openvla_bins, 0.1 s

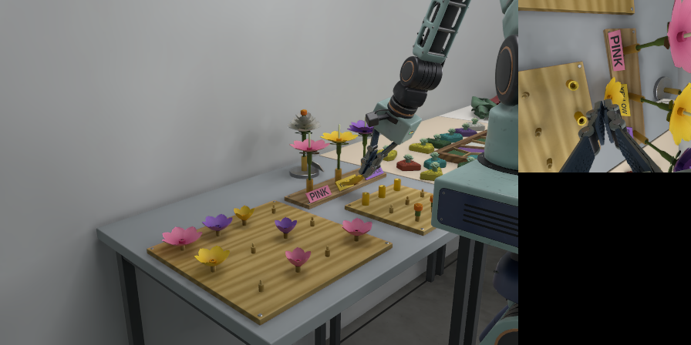R 272 -9 1246, -27 73 63, -68 -61 41, 2. Base. Camera 475, -4 -95 -32

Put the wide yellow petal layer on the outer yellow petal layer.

128 128 128 128 128 128 0 128 128 128
